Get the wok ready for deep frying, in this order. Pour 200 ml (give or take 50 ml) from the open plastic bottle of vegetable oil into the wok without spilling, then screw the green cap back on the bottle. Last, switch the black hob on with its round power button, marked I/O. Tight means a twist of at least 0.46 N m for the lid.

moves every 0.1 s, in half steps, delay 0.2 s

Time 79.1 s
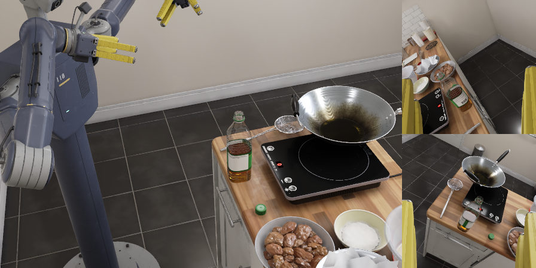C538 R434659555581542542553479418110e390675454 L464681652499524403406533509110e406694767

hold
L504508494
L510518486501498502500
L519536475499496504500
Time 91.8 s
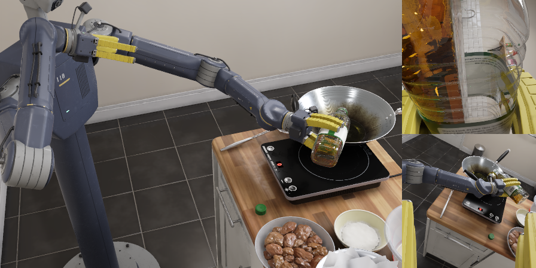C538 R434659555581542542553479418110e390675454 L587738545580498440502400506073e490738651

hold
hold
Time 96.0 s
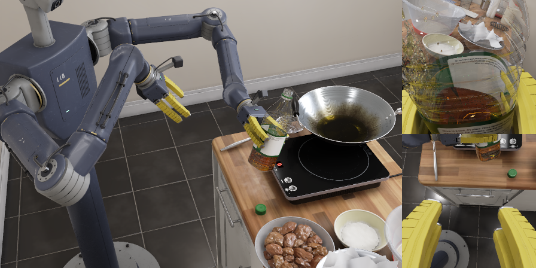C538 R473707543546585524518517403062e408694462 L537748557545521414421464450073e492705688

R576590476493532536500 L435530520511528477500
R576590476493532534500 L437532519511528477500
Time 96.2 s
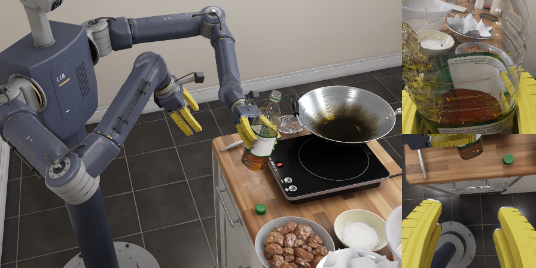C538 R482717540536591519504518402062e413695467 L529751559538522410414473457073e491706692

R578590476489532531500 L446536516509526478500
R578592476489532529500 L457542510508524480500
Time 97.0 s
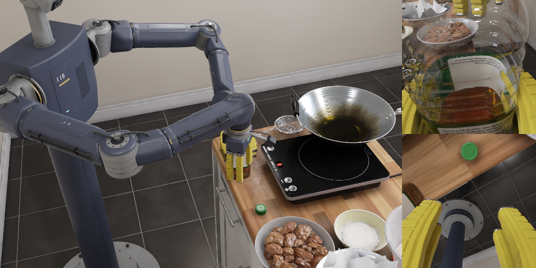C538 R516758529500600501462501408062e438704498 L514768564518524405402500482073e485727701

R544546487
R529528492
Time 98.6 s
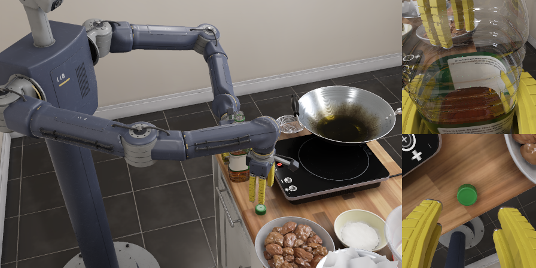C538 R528772526500600500461500408062e443709512 L514770564518524405402500482073e485728701

R500510500
R500522500
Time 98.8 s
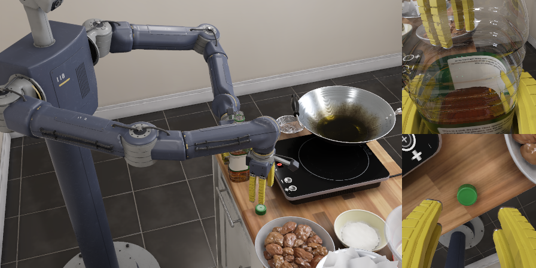C538 R528772526500600500461500408062e443709512 L514770564518524405402500482073e485728701

R501538502
R501552502
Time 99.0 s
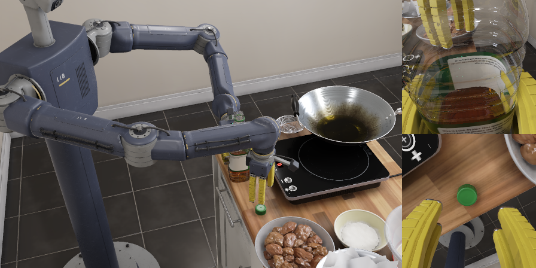C538 R528773526500600500461500408062e443711512 L514770564518524405402500481073e485728701

R501562502
R501562502
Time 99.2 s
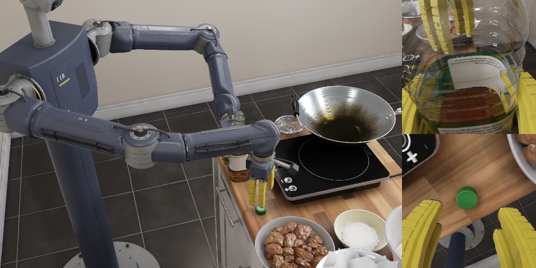C538 R528778526500600500461500408062e443714513 L514770564518524405402500481073e485728701

R501554504
R501540502
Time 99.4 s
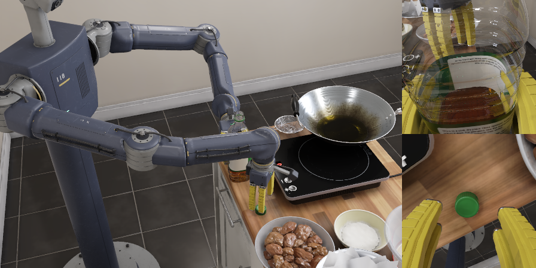C538 R529785526500600500461500408062e443718516 L514770564518524405402500481073e485728701

R500524500
R500512500
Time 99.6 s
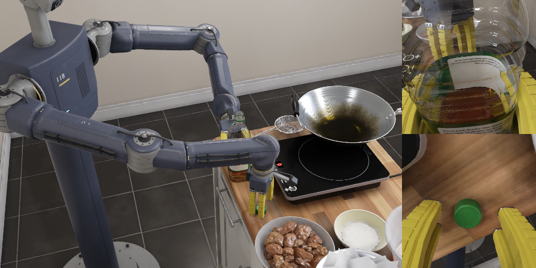C538 R529790526500600500461500408062e444721517 L514770564518524405402500481073e485728701

hold
hold
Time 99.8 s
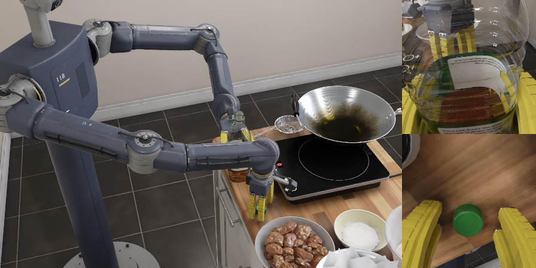C538 R529792526500600500461500408062e444721518 L514770564518524405402500481073e485728701

R500500500500500500460
R500500500500500500460
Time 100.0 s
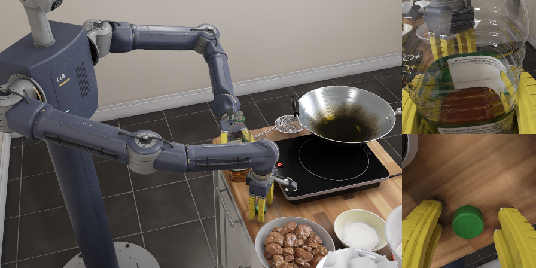C538 R529793526500600500461500408062e444721518 L514770564518524405402500482073e485728701

R500500500500500500460
R500500500500500500460
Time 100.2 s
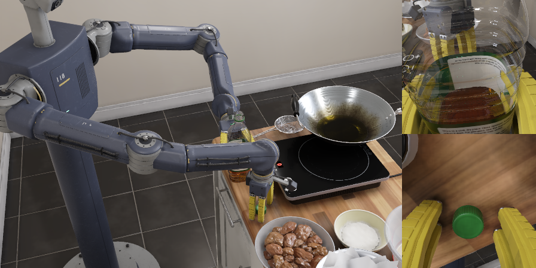C538 R529793526500600500461500408062e444721518 L514770564518524405402500482073e485728701

R500500500500500500460
R500500500500500500464
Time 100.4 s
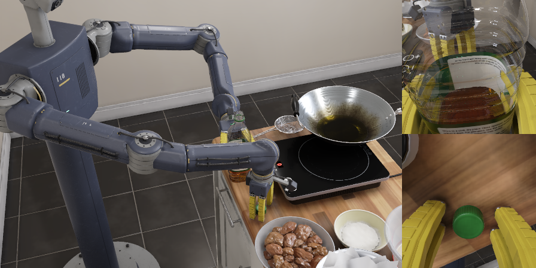C538 R529793526500600500461500408043e444721518 L514770564518524405402500482073e485728701

hold
hold
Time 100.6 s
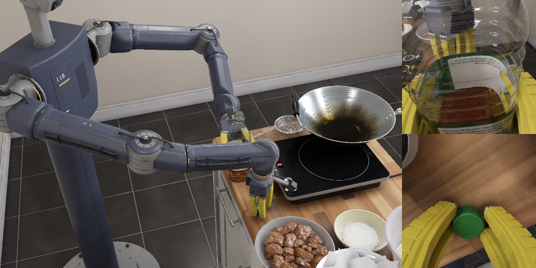C538 R529793526500600500461500408026e444721518 L514770564518524405402500482073e485728701

hold
hold
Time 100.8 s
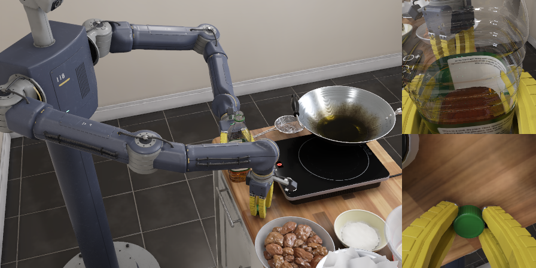C538 R529792526500600500461500408025e444721518 L514770564518524405402500481073e485729701

R500488500
R500472500500498500500
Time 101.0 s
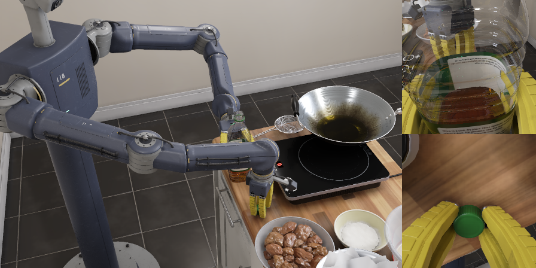C538 R529792526500600500461500408025e444721518 L514770564518524405402500481073e485728701

R500448500500490500500
R501428502500478500500e500464481
